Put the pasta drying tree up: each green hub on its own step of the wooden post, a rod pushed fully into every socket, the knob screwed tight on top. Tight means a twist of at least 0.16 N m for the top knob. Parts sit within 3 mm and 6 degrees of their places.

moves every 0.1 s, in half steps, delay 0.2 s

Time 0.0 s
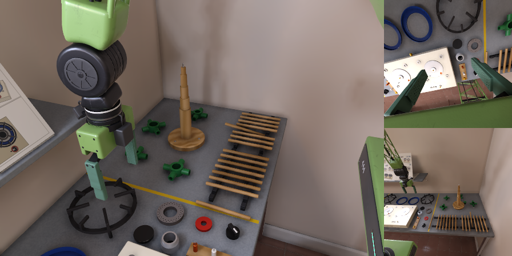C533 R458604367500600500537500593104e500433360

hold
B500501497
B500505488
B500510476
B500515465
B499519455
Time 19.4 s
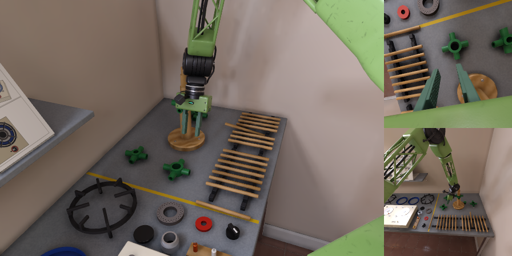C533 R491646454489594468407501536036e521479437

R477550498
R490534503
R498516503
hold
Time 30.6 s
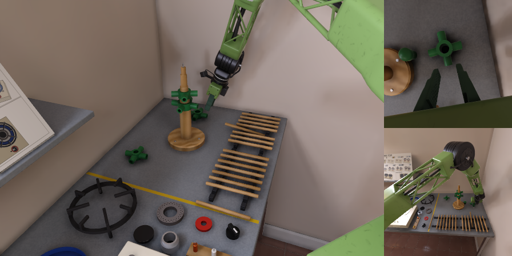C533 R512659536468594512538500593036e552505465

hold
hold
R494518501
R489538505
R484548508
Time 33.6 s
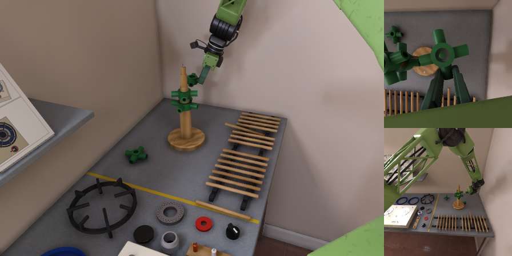C533 R503616523462592504507499600021e553472448

R486386448498474503500
R480402432498464503500
R477430422499458502500
R478464421499456502500
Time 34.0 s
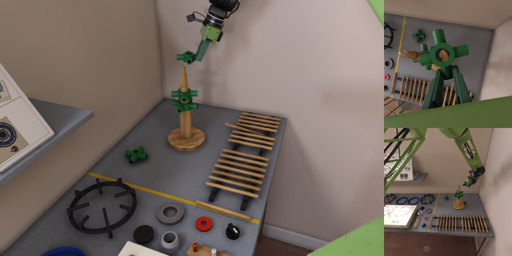C533 R500591512460591495487499599021e555455435

R483496438499464502500
R490514466497480500500
R496518485497490500500
R498510496500496500500
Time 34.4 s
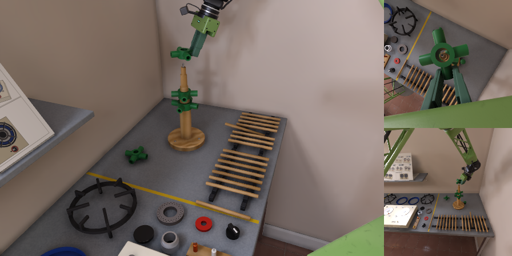C533 R496588498462591485462500593021e552451430

hold
hold
R500500500
hold
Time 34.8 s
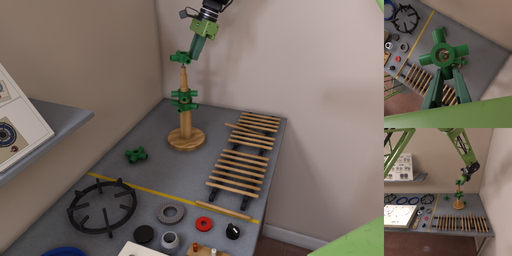C533 R496589498462591484461500592021e551452431

hold
R500516500
R502532501499498502500
R502538501
R500536500
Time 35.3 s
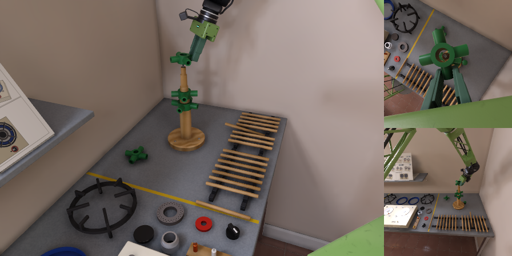C533 R496593498462591484460500592021e551454432

R498530499
R500524500
hold
R501504498
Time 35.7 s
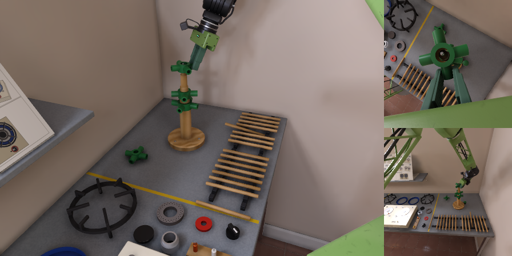C533 R496600498462591483460500592021e550457435

hold
R500500500
hold
hold
hold
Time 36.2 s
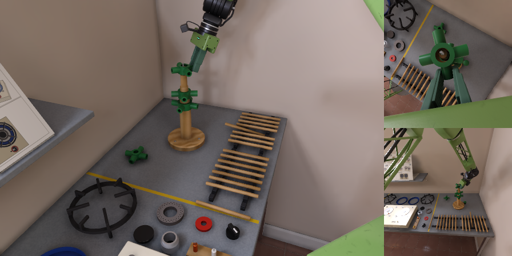C533 R496600498462591484460500592021e550458435

R500502500
R499508502
R499510502500500497500
R498510499
R498508499502502497500
R499510502503502495500
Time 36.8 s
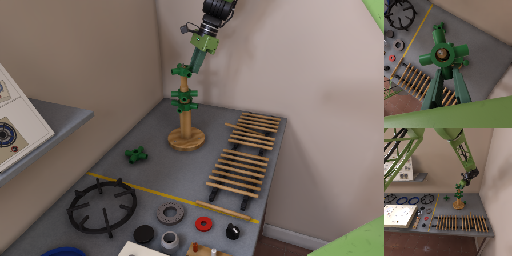C533 R496602498463591483460501592021e549459436

R500506500503500492500
R502506501503500492500
R500506500502500494500
R500508500
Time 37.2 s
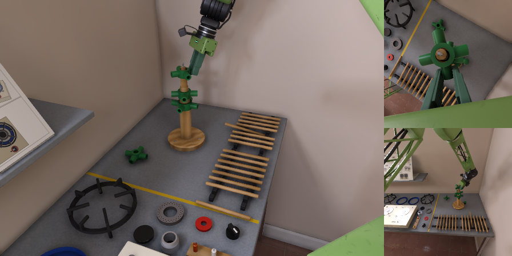C533 R496604498466593485461500592021e547459435

R500510500501500498500
R500510500
R500510500
R500512500
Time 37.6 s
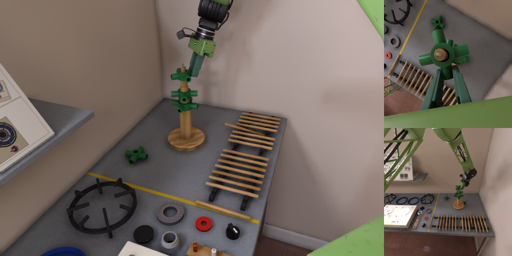C533 R496606498469594486461500592021e546460436

R500512500
R500510500
R500510500
R500512500
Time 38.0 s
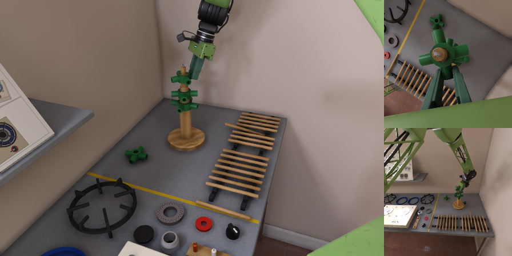C533 R496608498469594486460500592021e546461437

R500512500
R500510500
R500510500
R500510500
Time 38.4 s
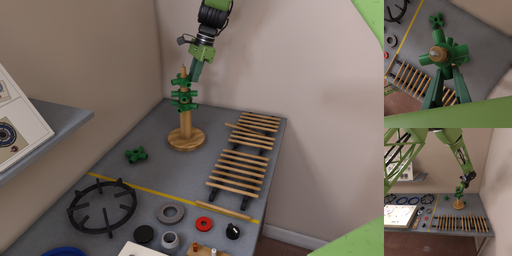C533 R496611498469594486460500592021e545463438

R500508500
hold
hold
R500500500500500500500
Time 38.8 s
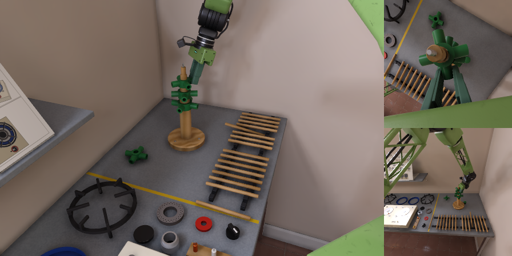C533 R496612498468594486461500592021e545464439

hold
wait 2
R500500500500500500515
hold
hold
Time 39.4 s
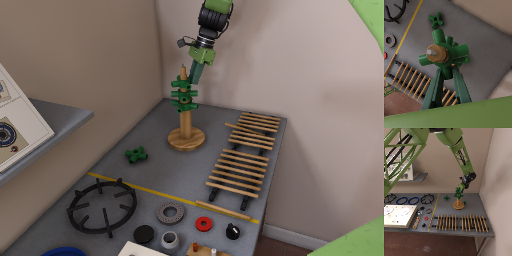C533 R496612498468594486461500592024e545464439

hold
R502494501
R505472503
R506444502501498498500
